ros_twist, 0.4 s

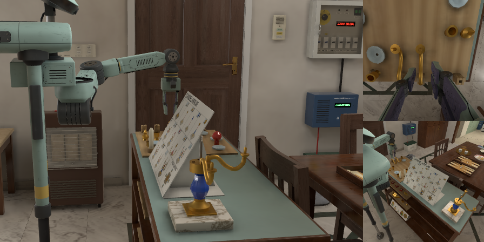R 674 369 128, 0 -1 -100, -99 11 0, 30. Base. Camera 139 -1622 515, 28 94 -21, 96 -28 2

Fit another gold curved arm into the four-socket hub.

twist: {linear: {x: 0.021, y: 0.057, z: -0.040}, angular: {x: 0.00, y: 0.02, z: -0.02}}
gripper: {position: 0.030}
cmd_vel: {linear: {x: 0.000, y: 0.000}, angular: {z: 0.000}}
